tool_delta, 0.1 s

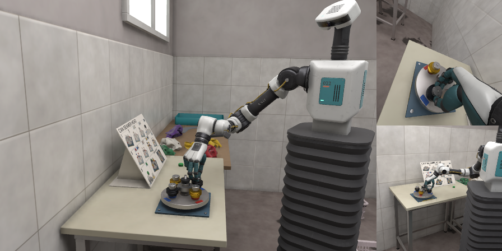R 47 433 1090, 1 100 0, -51 1 -86, 23, tips 11 29 124, 24 66 125, 7 67 124, -9 40 58, -21 40 53. Base. Camera 1379, 0 20 98, 100 -2 0

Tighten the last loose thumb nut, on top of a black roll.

R500501500499499553485t508509498i499495499m500495499r499501499l500501498 B500500500
